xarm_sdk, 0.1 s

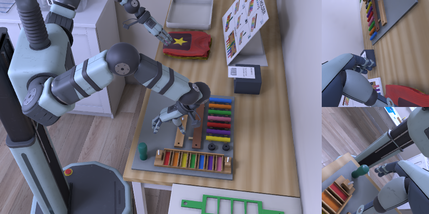R 450 -187 944, 0 -1 -100, -97 23 -1, 81, tips 13 -11 103, 20 89 104, 5 90 105, -9 34 56. L 478 382 931, 45 26 -85, -50 86 0, 81, tips 13 10 103, 18 -89 104, 3 -89 105, -11 -90 102. Base. Camera 373 -1016 1908, 4 70 -71, 99 -10 -4
right.set_servo_cartesian([449.7, -186.6, 944.1, -179.7, -0.4, -103.6])
right.set_gripper_position(850)
right.move_thumb(12.6, -10.6, 103.2)
right.move_index(19.7, 88.9, 104.3)
right.move_middle(5.5, 89.6, 105.3)
right.move_ring(-8.8, 33.8, 55.6)
left.set_servo_cartesian([478.2, 382.5, 931.1, -180.0, 31.5, -149.8])
left.set_gripper_position(850)
left.move_thumb(12.6, 10.3, 103.3)
left.move_index(17.8, -89.0, 104.3)
left.move_middle(3.3, -89.5, 105.3)
left.move_ring(-10.6, -90.1, 102.1)
base.move(0.0, 0.0, 0.0)

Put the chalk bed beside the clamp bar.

right.set_servo_cartesian([449.6, -187.7, 944.1, -179.7, -0.3, -103.6])
right.move_thumb(12.5, -10.3, 103.3)
right.move_index(19.8, 89.0, 104.3)
right.move_middle(5.6, 89.6, 105.3)
left.set_servo_cartesian([478.1, 381.4, 931.7, -180.2, 31.6, -149.9])
base.move(3.8, 34.7, -0.5)
